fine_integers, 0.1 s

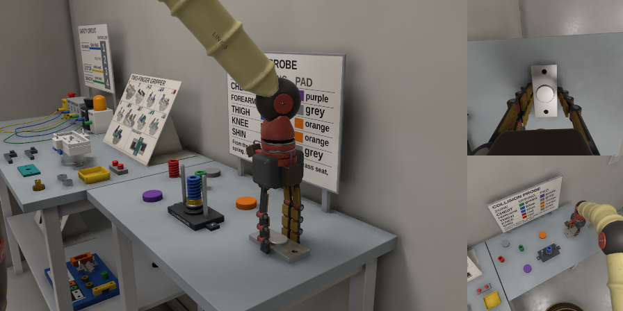R 729 -76 21, 1 0 -100, -93 -36 -1, 53. Camera 467 -797 422, 23 93 -28, 97 -24 -3
72939,-7595,2124,-25868,17749,-53,5311

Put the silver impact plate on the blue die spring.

72994,-7623,4047,-25865,17751,-52,4373
